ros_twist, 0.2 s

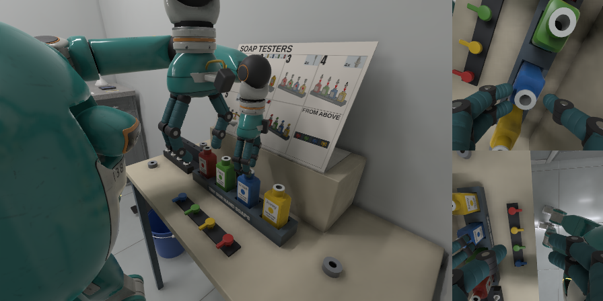R 295 -121 275, -1 0 -100, -96 -29 1, 49, tips 0 -33 145, 12 32 147, -12 32 146. L 448 -23 145, -2 -1 -100, 78 62 -2, 35, tips 0 27 146, 12 -25 147, -12 -25 147. Base. Camera 210 -440 427, 34 83 -44, 92 -38 0

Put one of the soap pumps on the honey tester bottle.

right_twist: {linear: {x: 0.000, y: 0.000, z: 0.000}, angular: {x: 0.00, y: 0.00, z: 0.00}}
right_gripper: {position: 0.049}
right_thumb: {thumb_x: 0.000, thumb_y: 0.000, thumb_z: 0.000}
right_index: {index_x: 0.000, index_y: 0.000, index_z: 0.000}
right_middle: {middle_x: 0.000, middle_y: 0.000, middle_z: 0.000}
left_twist: {linear: {x: -0.053, y: 0.132, z: 0.084}, angular: {x: 0.00, y: -0.06, z: 0.16}}
left_gripper: {position: 0.035}
left_thumb: {thumb_x: 0.000, thumb_y: 0.000, thumb_z: 0.000}
left_index: {index_x: 0.000, index_y: 0.000, index_z: 0.000}
left_middle: {middle_x: 0.000, middle_y: 0.000, middle_z: 0.000}
cmd_vel: {linear: {x: 0.000, y: 0.000}, angular: {z: 0.00}}
